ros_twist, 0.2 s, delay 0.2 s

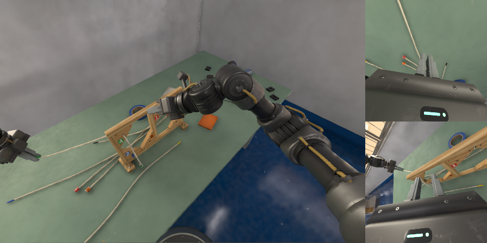R 514 97 326, 30 77 -56, 62 -61 -50, 27. L 427 593 144, 5 -20 -98, 100 4 5, 5. Base. Head 0 50. Camera 127 0 726, 64 0 -77, 0 -100 0

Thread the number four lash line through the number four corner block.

right_twist: {linear: {x: 0.000, y: 0.000, z: 0.000}, angular: {x: 0.00, y: 0.00, z: 0.00}}
right_gripper: {position: 0.027}
left_twist: {linear: {x: -0.109, y: 0.153, z: -0.066}, angular: {x: 0.01, y: 0.05, z: 0.14}}
left_gripper: {position: 0.000}
cmd_vel: {linear: {x: 0.000, y: 0.000}, angular: {z: 0.00}}
head: {pan: 0.00, tilt: 0.00}
